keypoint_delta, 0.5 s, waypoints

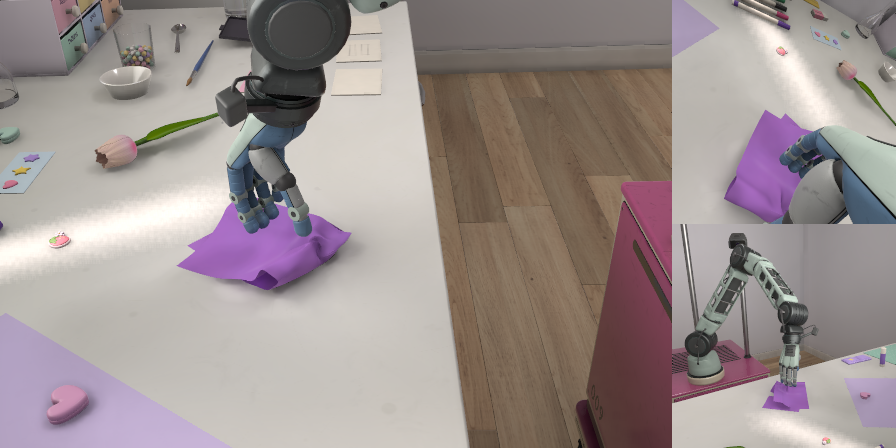R -72 378 603, 24 94 -23, -66 33 67, 62, tips 13 2 104, 17 76 105, 4 77 105, -10 77 102, -23 78 91. Camera 1182, -2 54 84, 100 4 0

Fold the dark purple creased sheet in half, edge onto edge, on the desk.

R498532497496502504502499498t500500500i500500500m500500500r500500500l500500500
